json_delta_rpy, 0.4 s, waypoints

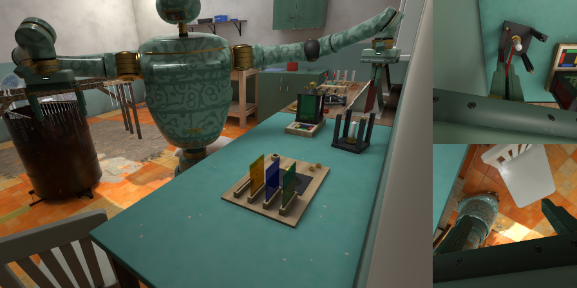R 403 -395 293, 0 0 -100, 0 -100 0, 110. L 346 684 280, 0 -1 -100, -86 -51 0, 2. Base. Camera 1161 -57 477, -90 14 -41, 17 98 -6

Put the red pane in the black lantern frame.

{"right": {"position": {"x": 0.1, "y": -0.4, "z": -0.2}}, "left": {"position": {"x": -0.5, "y": 4.9, "z": -8.5}, "rotation": {"roll": 0.5, "pitch": 0.0, "yaw": -0.1}, "grip": 0.00}, "base": {"forward": 0.1, "left": -0.1, "turn_left": 0.0}}
